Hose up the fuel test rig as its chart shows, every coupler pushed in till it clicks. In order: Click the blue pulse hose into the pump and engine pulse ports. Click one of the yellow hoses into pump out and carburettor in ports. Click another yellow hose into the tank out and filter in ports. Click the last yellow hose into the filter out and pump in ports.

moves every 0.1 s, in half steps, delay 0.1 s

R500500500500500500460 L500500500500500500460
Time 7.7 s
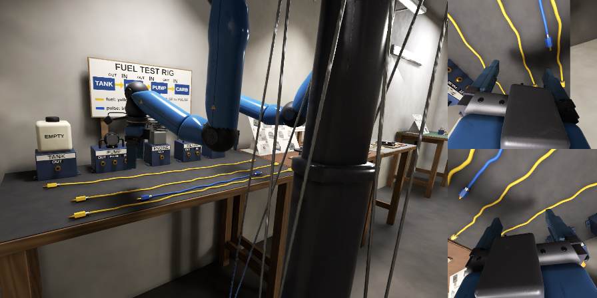C513 R505566528496600502402497481094e567518475 L428566453494600505509505401094e499532415

R503500499500504500460 L502500501500496500460
R507500500498510499460 L508500503501492498460
R518500502497522501500 L517500506499482497500
R530502505494536501460 L526502512500470496500
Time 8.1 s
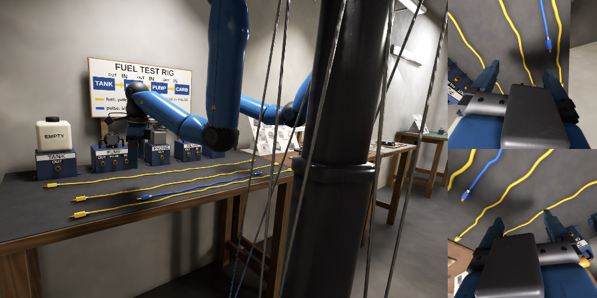C513 R506566528497600502401497487078e567518475 L429566453495600505514505401089e500532414

R542504505493548500465 L535502515502458494460
R548504507493556500500 L545504519503448492469
R548504507493562500500 L545504522503442492500
R544504505492564502500 L544504521504442491500
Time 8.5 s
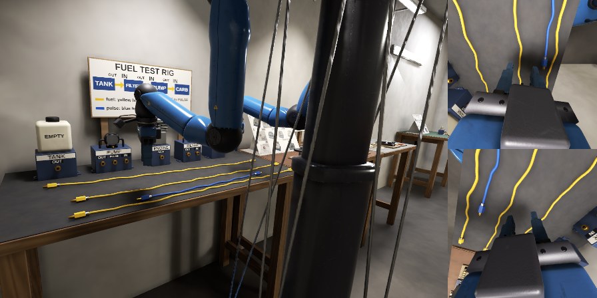C513 R515567530496600498403497525036e572520474 L437567457498600505547505412036e502532413

R541504507493562503500 L542504520505442492500
R539504506492562505500 L539504520505442492500
R541504507492564505500 L539504520507442493500
R543504506492564505500 L541504521507440493500
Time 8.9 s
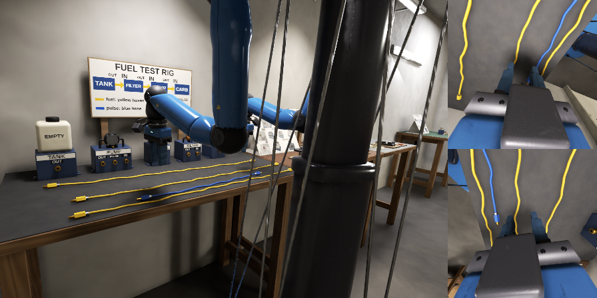C513 R524568532491600495427497568036e578523473 L447568462501600508581504441036e506531409

R544504509494562506500 L543504523508440495500
R544504509496562507500 L543502523509442497500
R544504509497564508500 L544504521509442497500
R544504509497562508500 L541504521509442497500
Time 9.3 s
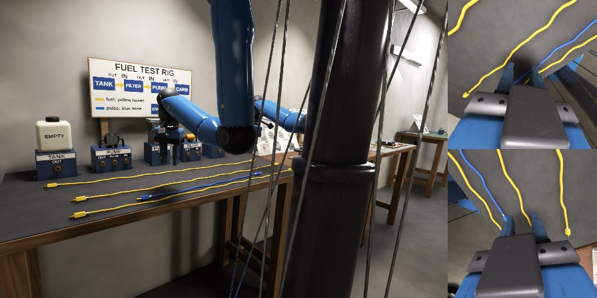C513 R534569534484599497468498595036e585526470 L456569467499599514598504482036e510530404

R544504509498562506500 L540504523509440497500
R543504511500564507500 L538504522510440499500
R543504511502564508500 L538504519509442501500
R542504513502562508500 L536502518509442501500
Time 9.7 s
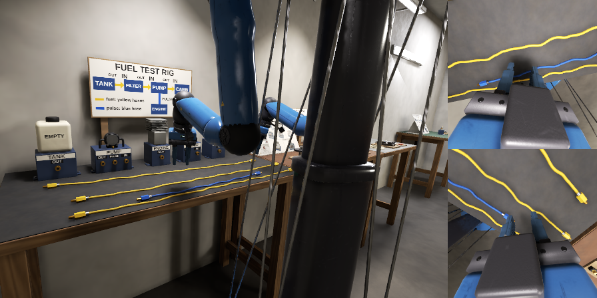C513 R544570536479598505516498599036e591528464 L465570472492598519596503528036e512529396

R542502513502562508500 L536502518511440502500
R543502511503564507500 L535504520509440504500
R545504512504562505500 L538504519507442504500
R548506514506562506500 L539504520507442504500
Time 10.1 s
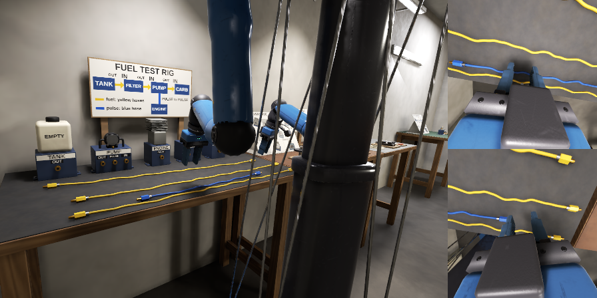C513 R553571539478596518561499580036e596530458 L473571476480596519574502567036e507527389

R549504512506558506500 L536504518507446504500
R543502511504550505500 L532502516507456504500
R532502509505538503500 L526502512503468502500
R519502503503524502500 L515502507502478501500
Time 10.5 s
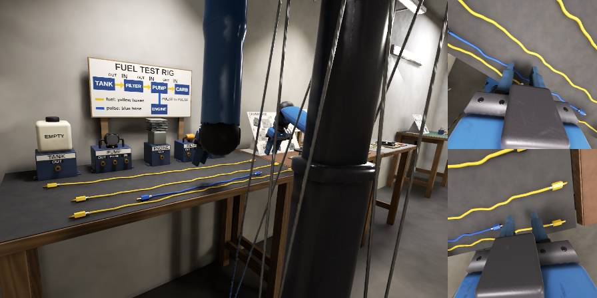C513 R563571542484594529587500548036e600531452 L480572480470594515545501589036e499529392

R509500501502512501500 L506502502502488501500
R503500499500504500500
R500500500 L500498500
hold
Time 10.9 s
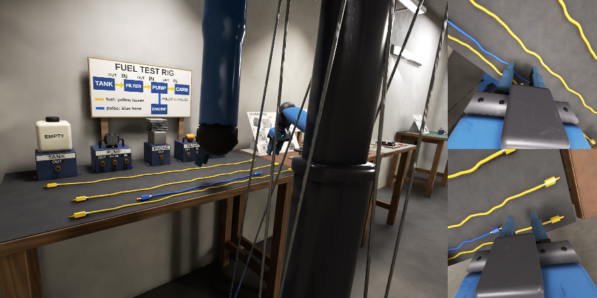C513 R565572542486594531591500541036e600531450 L482572481468594513538500592036e498529394

hold
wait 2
B500501501
B500507510
B501517526
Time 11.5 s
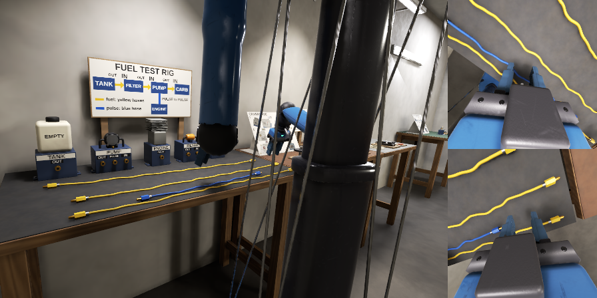C513 R565572542486594531591500541036e600531450 L482572481468594513538500592036e498529394

B501529541
B501537553
B500543562
B500546566
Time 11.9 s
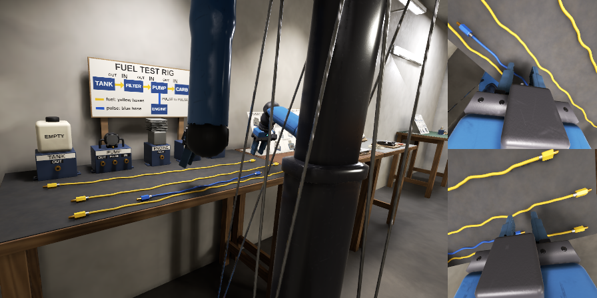C513 R539572540482594529586501552036e584531452 L464571469466594509527500596036e489529385

B500545565
B500540559
B500532548
B501522534
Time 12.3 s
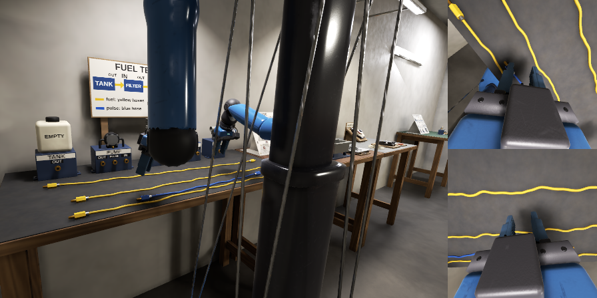C513 R494572527477594525574500567036e557531451 L434572444466594503508500600036e477529366

B501512518
hold
hold
hold
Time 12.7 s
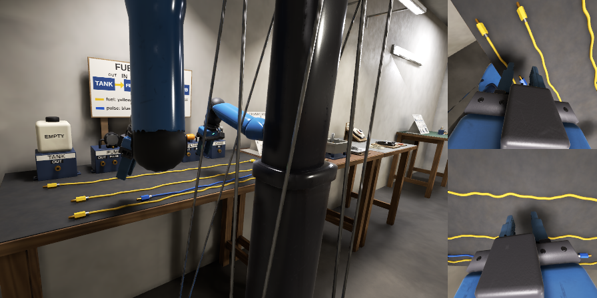C513 R480572521476594524570500572036e548531449 L426572434466594501501500600036e474529360

hold
hold
hold
hold
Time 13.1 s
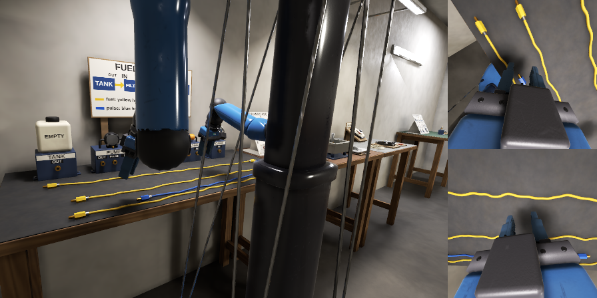C513 R481572522475594523570500572036e548531450 L427572435466594500501500600036e474529360

hold
hold
R509500501500506500500 L503500502500498500500
R519502500500516500500 L504500500500496500500
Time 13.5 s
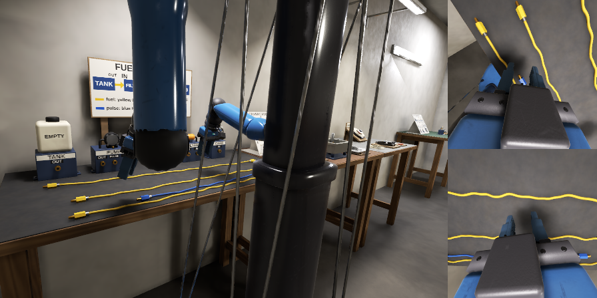C513 R481572522475594524570500572036e548531449 L426572435466594500501500600036e473529360

R534504498500528500500 L506502502500492500500
R552504497500540500500 L509504504500488500500
R566506497500552500500 L516506505500482500500
R578510497498562499500 L520506506501478498500
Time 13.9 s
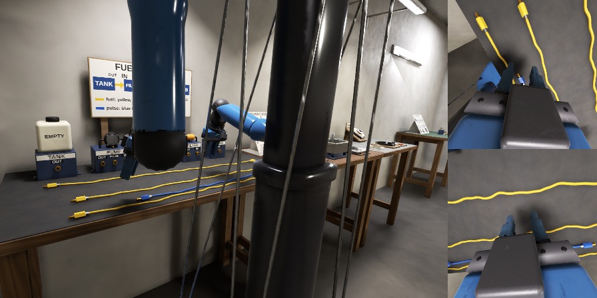C513 R488572522480594528583501556036e551532446 L428572435466594498496500600036e472530361

R580510497498564499500 L523508508501474498500
R580508497500564500500 L525510509499470497500
R579508496500564500500 L527512510499468497500
R578508493498564499500 L528512511501468498500
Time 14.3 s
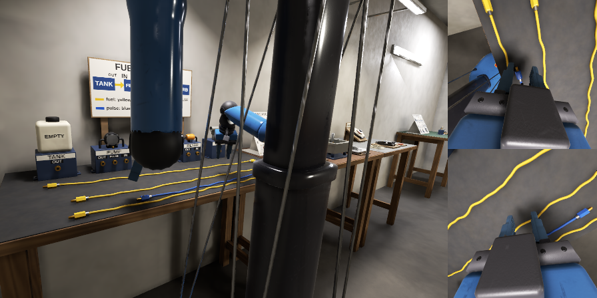C513 R506574521495594533599501511036e556531439 L433574437468594492476500597036e470530365

R578508493499564497500 L528510511501468498500
R581508492501564498500 L528510511499468497500
R581508492500564500500 L524508511500472500500
R578508493498562499500 L520506506500478500500
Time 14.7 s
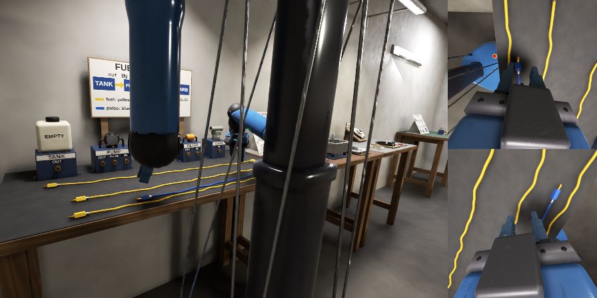C513 R524576520512594531593501463036e559531435 L439577439472595485453500588036e468531370

R569508492498556499500 L517506506501482498500
R556506493500548500500 L514506504501486498500
R539504494500532500500 L508502503501490498500
R523502498500518500500 L503500502
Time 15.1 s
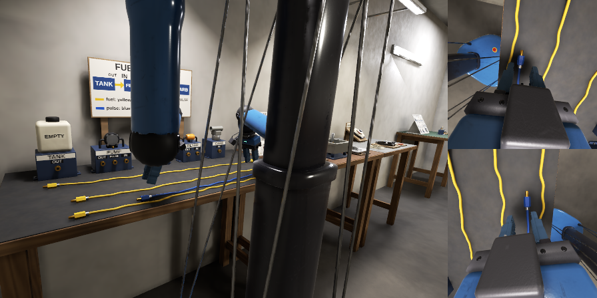C513 R539578519523595522569501427036e558531433 L443578441474595481440500580036e467531373

R510500499501510498500 L502500501500498500500
hold
L500500500
R500500500
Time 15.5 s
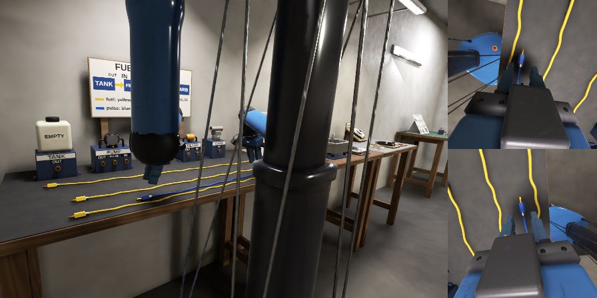C513 R542578519525595521561501421036e557531433 L443578441475595481438500578036e467531373

hold
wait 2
R502508501 L505508503500500500481
R505518503497498501500 L508518505
R509530508 L513530509500502500500
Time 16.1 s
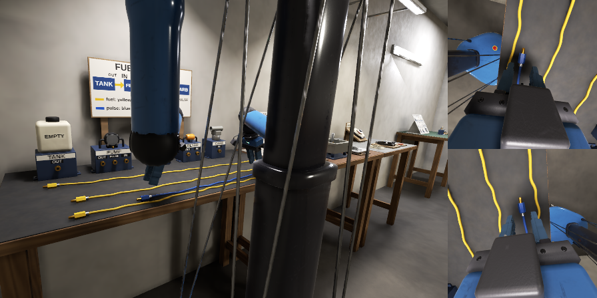C513 R542580519525595520562500421036e557531433 L444580442475595480438500578036e467531374

R511538512500498500500 L517538511
R511540509500498500500 L513540509500502500500
R508538505500498500500 L508536503
R503530502 L503530499
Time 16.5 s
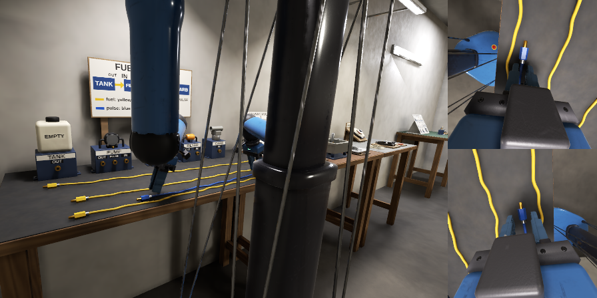C513 R545588521525595520563500422036e556531434 L447588443475595480439500579017e467532375

R500520500 L500522500501500498538
R500510500 L500512500
L500504500500500500500
hold
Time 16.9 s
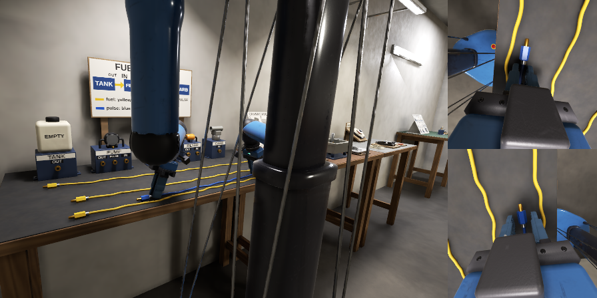C513 R545592521525595520563500423036e556531434 L447592443475595481439500579017e467532375

R501500498 L500498500
hold
hold
hold
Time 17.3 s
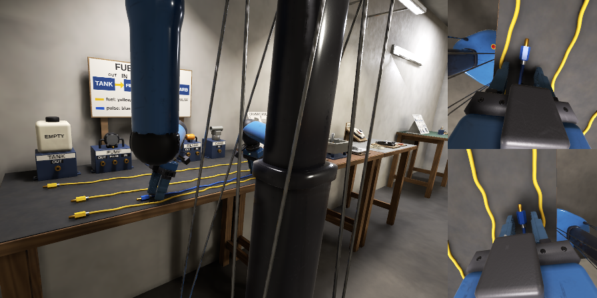C513 R545592521525595520563500423036e556531434 L447592443475595481439500579055e467532375

L498500499500500500479
L496500495
L489500491
L481500485
L477500480
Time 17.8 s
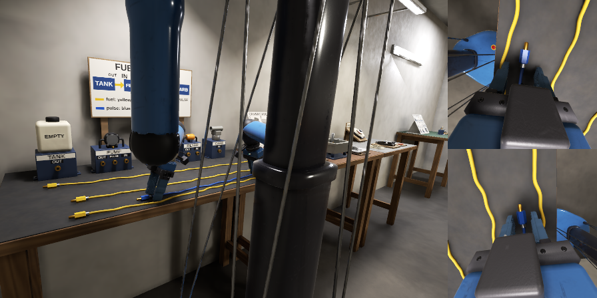C513 R545592521525595520563500423036e556531434 L445592442475595481439500579050e467531374

L479500484
L485500490
L493500493
hold
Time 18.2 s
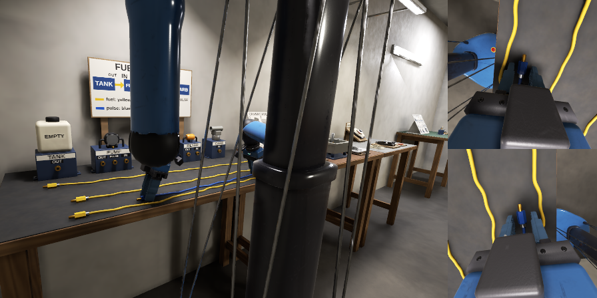C513 R545592521525595520563500423036e556531434 L441592439475595481439500579034e468531371

L500500500
R500500500500500500464 L500500500500500500466
hold
hold
hold
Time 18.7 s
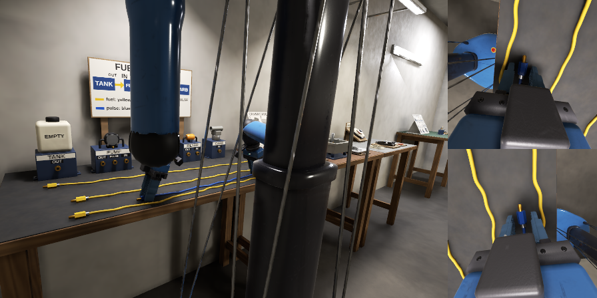C513 R545592521525595520563500423029e556531434 L441592439475595481439500579033e468531371

hold
hold
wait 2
R500486500500494500500 L499490502500506500500
R497468501500488500500 L499478502500512500500
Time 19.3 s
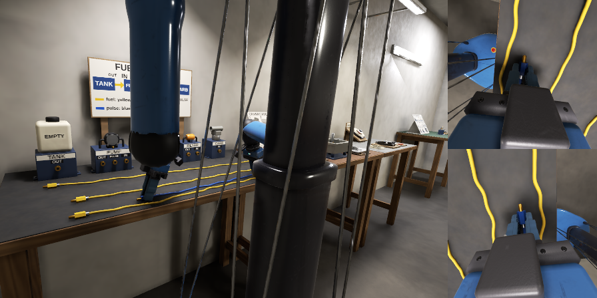C513 R545592521525595520563500423017e556531434 L441592439475595481439500579017e468531371

R486442500500474500500 L498462503500522500500
R467426500500460500500 L496450507500534500500
R428440501500452500500 L486446517500544500500
R390466501498446499500 L473450530500552500500
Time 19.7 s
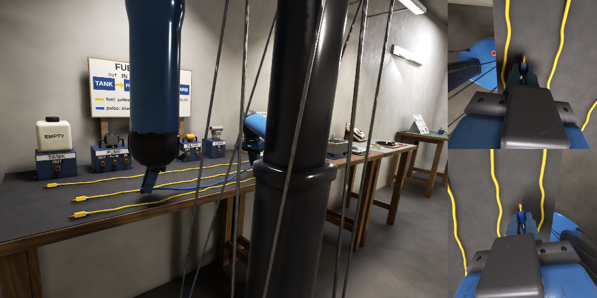C513 R541581521520595525577500436017e557531432 L441584440472595485454500589017e468531369

R371488501498446499500 L459466550500556500500
R369500501499450502500 L448484566500558500500
R367504500498452503500 L443494575500558500500
R368504499499452502500 L440500578500558500500
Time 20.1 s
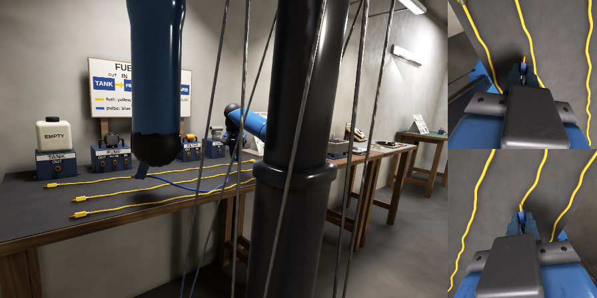C513 R515576521510594531596499471017e556531439 L432577450469595498494500600017e468531374

R369502497499452502500 L439502580502558501500
R367502496499452502500 L439502580502558501500
R366502497499452502500 L440502578502558501500
R368504499499450502500 L440502578500558500500
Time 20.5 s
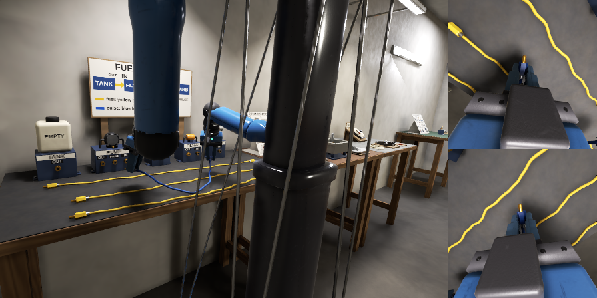C513 R486577520499595532600499508017e547531449 L419577467471595511537501593017e464531386

R368502499499450502500 L441504577500556500500
R371502498499452502500 L446506573502552501500
R382506503499456502500 L455508559502540501500
R398510511499462502500 L464510548500526500500
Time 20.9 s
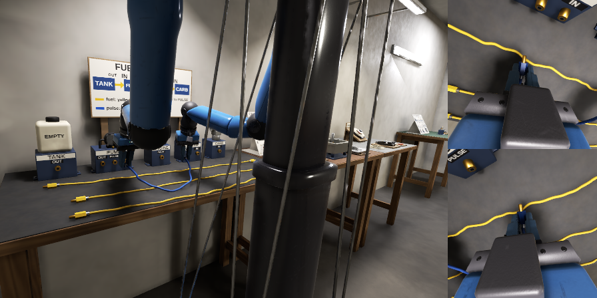C513 R457578519487595529590499544017e531528458 L405578484478595522572501569017e456529400

R422514521499476502500 L470514543500512500500
R445518531 L473516538
R464518529 L480514528
R479512525 L488510519
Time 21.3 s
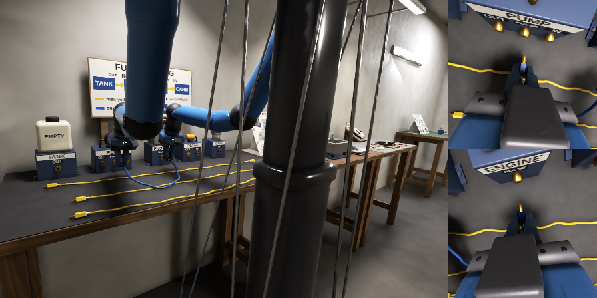C513 R439581523482595525580499560017e518522466 L398582494481595525580501560017e449525410

R491506513 L495504508
hold
R502498501
hold
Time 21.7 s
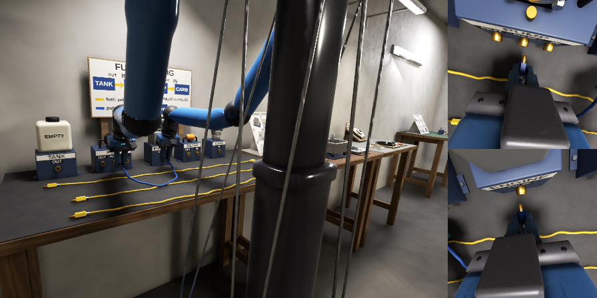C513 R436583526482595525580500560017e514519468 L396583496480595525580501560017e447523412

hold
L501500503
hold
L500498500
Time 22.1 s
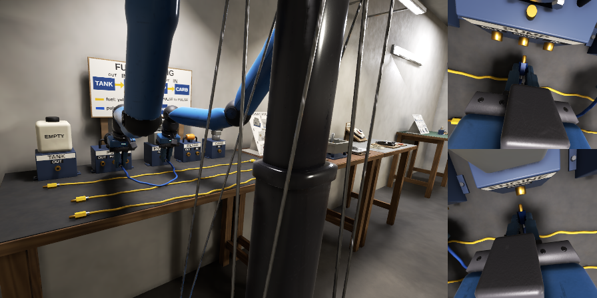C513 R436583526482595525580500560017e514519468 L396583496480595525580501560017e447523412

hold
hold
hold
hold
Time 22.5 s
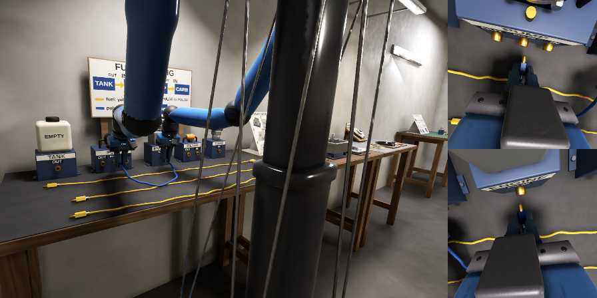C513 R436583526482595525580500560017e514519468 L396583496480595525580501560017e447523412

hold
R501500510 L490500501
R500500519 L482500503
R497500519 L483498508
R494502513 L488500511
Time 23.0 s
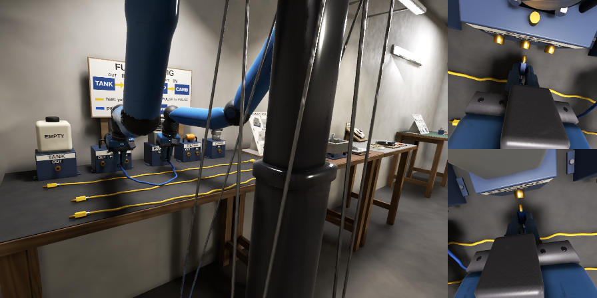C513 R436583528481595526580500560017e513519470 L394583497480595525580501560017e446523413

R494500510 L491500511
R492498512 L492498512
R492498512 L494498510
R491500513 L492500512
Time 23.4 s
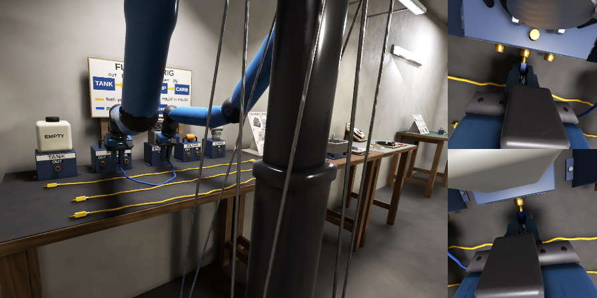C513 R435583531482595525580500560017e511517472 L392583499480595525580501560017e444521416

L491500511
hold
hold
hold
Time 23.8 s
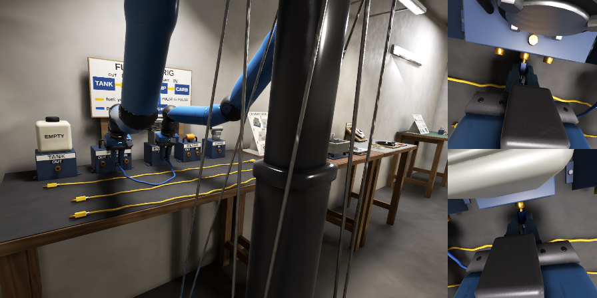C513 R434583532482595525580500560017e510515473 L391583500481595525580501560017e443520418

R494500510 L495500508
R490500515 L491500513
R487500520 L488500519
R485500524 L483500522
